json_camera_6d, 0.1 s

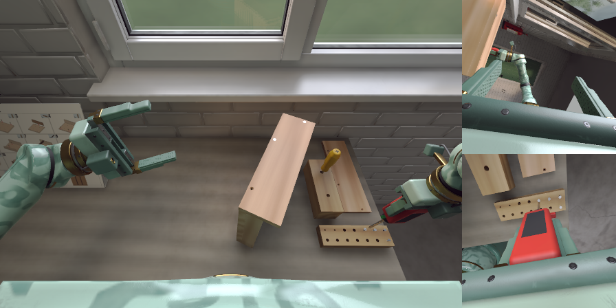R 409 135 508, 0 57 82, 100 -3 3, 42. L -133 -35 388, 96 -28 5, -16 -68 -72, 110. Base. Head 0 55. Camera 703, 0 -57 -82
{"right": {"position": [0.409, 0.135, 0.508], "rotation": [-0.041, -0.820, 0.571, 0.999, -0.032, 0.026], "gripper": 0.042}, "left": {"position": [-0.133, -0.035, 0.388], "rotation": [-0.228, -0.681, 0.695, -0.161, -0.678, -0.717], "gripper": 0.110}, "base": [0.000, 0.000, 0.000], "head": [0.000, 0.960]}

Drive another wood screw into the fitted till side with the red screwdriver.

{"right": {"position": [0.409, 0.134, 0.509], "rotation": [-0.041, -0.820, 0.571, 0.999, -0.032, 0.026], "gripper": 0.031}, "left": {"position": [-0.134, -0.035, 0.388], "rotation": [-0.228, -0.681, 0.695, -0.161, -0.678, -0.717], "gripper": 0.110}, "base": [0.000, 0.000, 0.000], "head": [-0.002, 0.960]}
